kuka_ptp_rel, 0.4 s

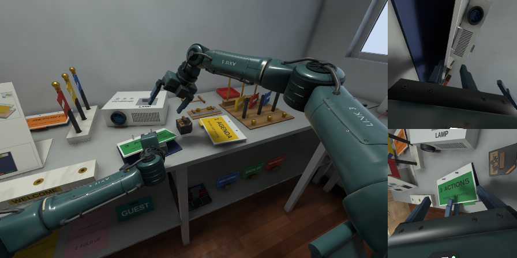R joints 103 32 -99 62 -60 64 25, 648 -143 174, 29 50 -81, 8 -86 -50, 110. L joints 65 8 -85 89 -7 -72 -1, 598 -72 69, 95 -15 -29, 30 6 95, 39. Torso joints 266. Base. Head -22 34. Camera 111 -34 433, 77 -31 -56, -38 -93 0

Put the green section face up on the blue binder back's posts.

L: PTP_REL {A1 3.11, A2 -1.09, A3 1.72, A4 -1.90, A5 17.28, A6 -2.04, A7 -9.62}
L: GRIP(50.2)
